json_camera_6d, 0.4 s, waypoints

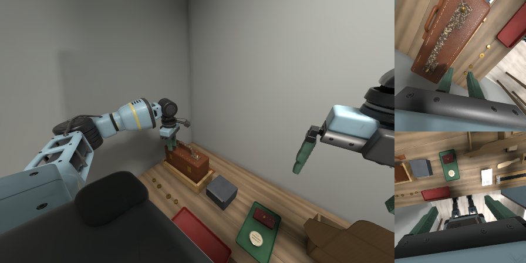R 244 87 223, 0 86 51, 78 32 -53, 110. L -129 75 678, 0 86 51, -31 49 -82, 32. Base. Camera 659, 0 -86 -51
{"right": {"position": [0.244, 0.087, 0.223], "rotation": [0.621, -0.402, 0.673, 0.784, 0.319, -0.533], "gripper": 0.110}, "left": {"position": [-0.129, 0.075, 0.678], "rotation": [0.951, 0.157, -0.267, -0.309, 0.487, -0.817], "gripper": 0.032}, "base": [0.000, 0.000, 0.000]}

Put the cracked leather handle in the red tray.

{"right": {"position": [0.244, 0.087, 0.224], "rotation": [0.621, -0.401, 0.673, 0.784, 0.320, -0.532], "gripper": 0.110}, "left": {"position": [-0.069, 0.038, 0.699], "rotation": [0.783, 0.318, -0.535, -0.623, 0.402, -0.671], "gripper": 0.032}, "base": [0.000, 0.000, 0.000]}
